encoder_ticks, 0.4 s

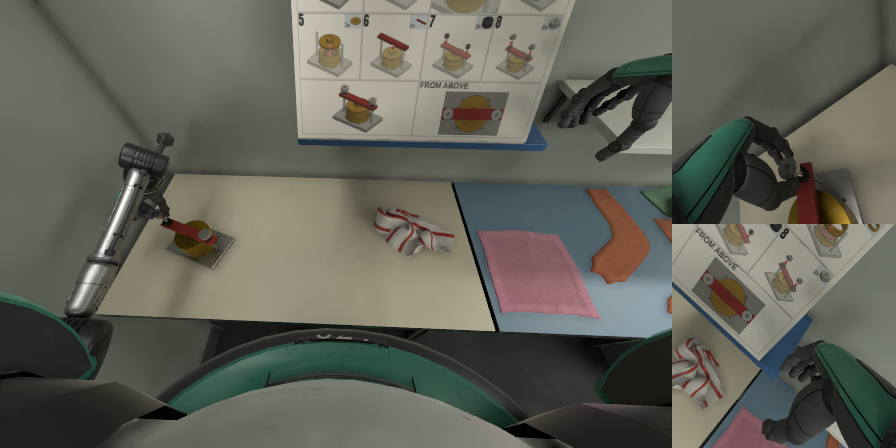R joints 12 61 19 119 69 -93 9, 419 -378 1193, 0 1 -100, 98 18 0, 65, tips 15 7 124, 21 86 126, 4 86 125, -13 87 122, -28 89 109. L joints 13 31 -1 90 -6 -99 84, 438 490 917, 1 0 -100, 0 -100 0, 22, tips 15 -28 124, 24 -65 125, 6 -65 125, -10 -42 56, -22 -42 51. Torso joints 385. Base. Head 2 55. Camera 79 3 1431, 55 2 -83, 4 -100 0
2187,2742,2267,3401,2835,991,2151,65,15,7,124,21,86,126,4,86,125,-13,87,122,-28,89,109,2193,2405,2039,3071,1976,920,3003,22,15,-28,124,24,-65,125,6,-65,125,-10,-42,56,-22,-42,51,385,0,0,2048,2073,2679

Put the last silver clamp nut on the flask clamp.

2187,2742,2266,3400,2835,992,2151,65,15,6,124,21,86,126,4,86,125,-13,87,122,-28,89,110,2190,2392,2030,3042,1964,950,3018,7,16,-41,121,23,-59,123,6,-59,123,-10,-41,57,-21,-41,51,385,0,0,2048,2073,2679
